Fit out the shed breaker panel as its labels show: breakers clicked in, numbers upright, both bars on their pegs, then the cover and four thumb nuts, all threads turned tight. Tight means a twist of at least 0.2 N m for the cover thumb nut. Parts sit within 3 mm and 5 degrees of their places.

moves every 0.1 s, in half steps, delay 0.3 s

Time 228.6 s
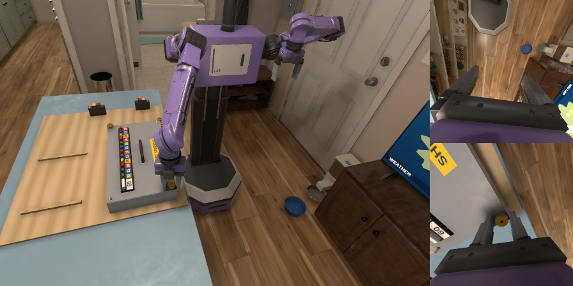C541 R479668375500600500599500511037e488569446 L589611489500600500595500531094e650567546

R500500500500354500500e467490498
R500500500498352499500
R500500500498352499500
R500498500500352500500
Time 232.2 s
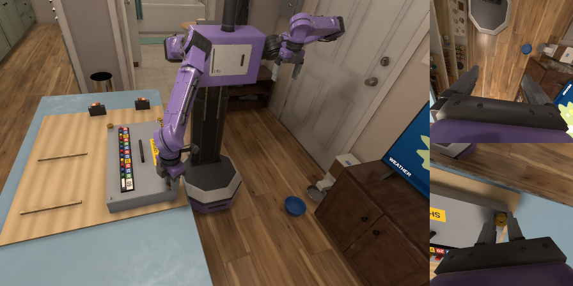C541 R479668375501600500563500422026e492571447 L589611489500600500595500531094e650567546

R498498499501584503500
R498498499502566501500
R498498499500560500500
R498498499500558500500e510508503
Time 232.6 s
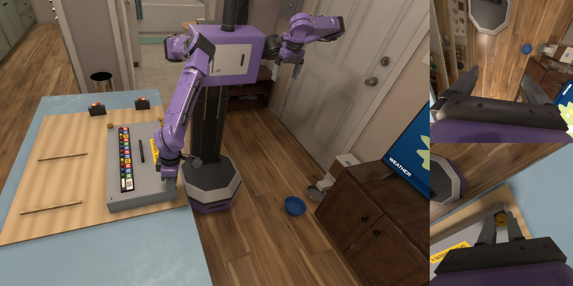C541 R479668375501600500495500400026e495573448 L589611489500600500595500531094e650567546

R498498499500556500500
R498498499500556500500
R498498499500556500500
R498498499502558501500
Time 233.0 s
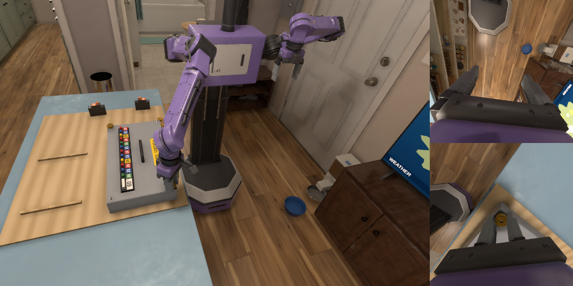C541 R479668375501600500459500409026e496574448 L589611489500600500595500531094e650567546

R498498499502556501500
R500498500500544500500
R498498499500532500500
R498498499500522500500
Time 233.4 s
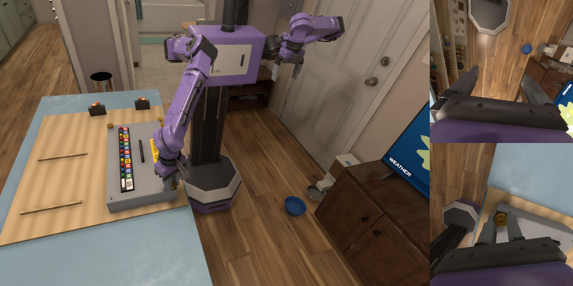C541 R479668375500600500431501428025e497575448 L589611489500600500595500531094e650567546

R498498499500520500500
R498498499500520500500
R500500500500500500500
hold
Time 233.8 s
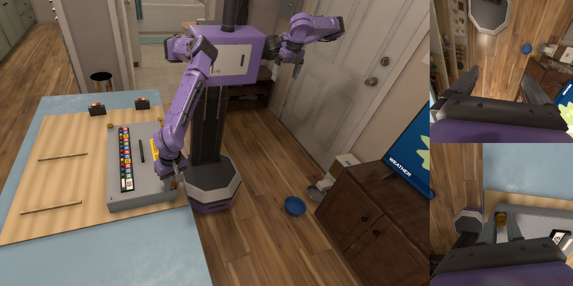C541 R479668375500600501418501443024e497575448 L589611489500600500595500531094e650567546

hold
hold
hold
R500500500500498500516
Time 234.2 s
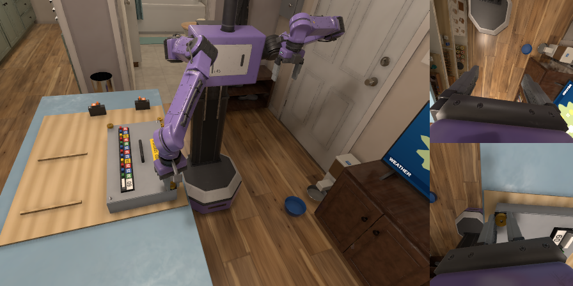C541 R479668375500600501417501445024e497575448 L589611489500600500595500531094e650567546

hold
R500498500
R500496500
R500490500
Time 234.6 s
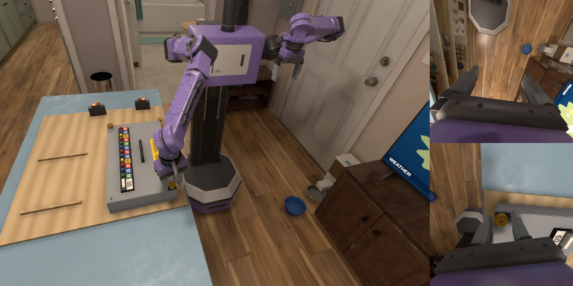C541 R479668375500600500417501444040e497575448 L589611489500600500595500531094e650567546

R499472502
R499452502
R499424502
R500410500
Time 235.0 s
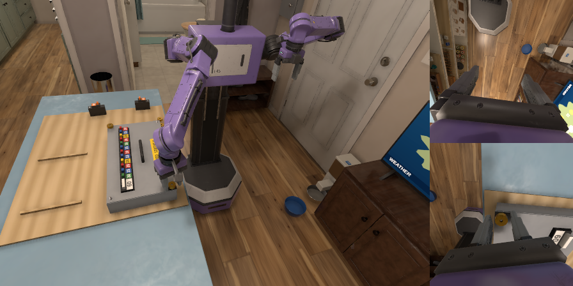C541 R479667375500600501417501444040e497575448 L589611489500600500595500531094e650567546

R500412500
R500432500e503472518
R500462500499500502500
R500484500
